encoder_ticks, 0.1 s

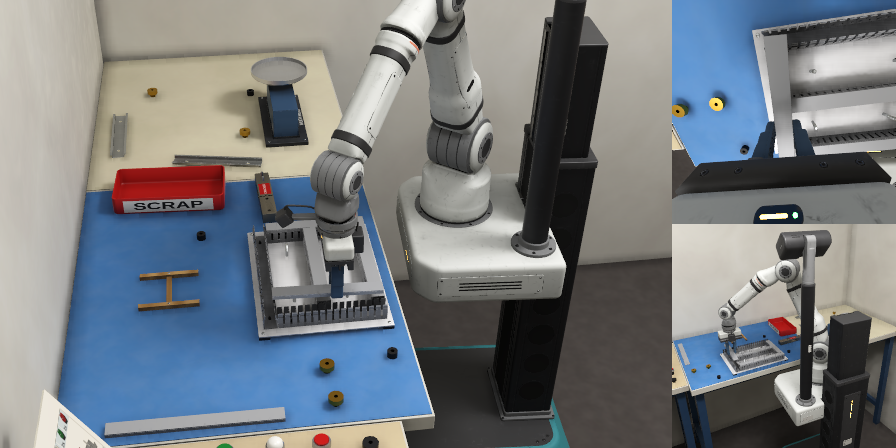R joints -54 18 113 0 49 51, 335 373 933, 0 0 -100, 4 -100 0, 24. Torso joints 431. Base. Camera 422 1657 1959, -5 -82 -57, -100 6 0
1438,2252,3334,2047,2606,2632,24,431,0,0,2048

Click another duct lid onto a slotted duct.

1427,2265,3351,2047,2576,2620,0,431,0,0,2048
